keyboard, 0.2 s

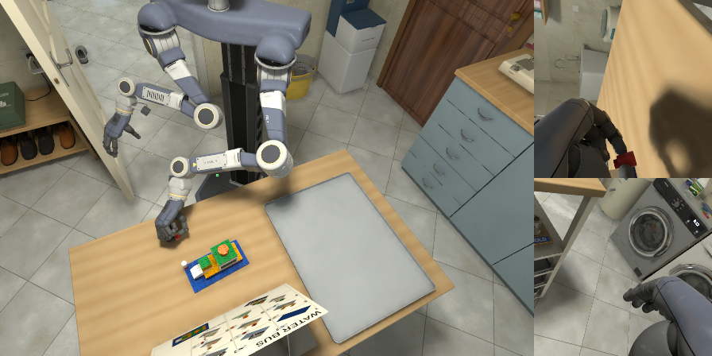R -520 931 798, 0 100 0, -60 0 -80, 96, tips 15 -12 123, 21 106 124, 4 106 125, -13 107 122, -28 104 102. L -260 943 410, 35 76 -56, 80 8 60, 6, tips 17 -29 106, 19 -55 108, 7 -44 67, -10 -41 60, -21 -40 54. Base. Camera 1845, 3 82 58, 100 -4 0

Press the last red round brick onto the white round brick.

L> a2 f10 s6 k3 e3 l5 x3
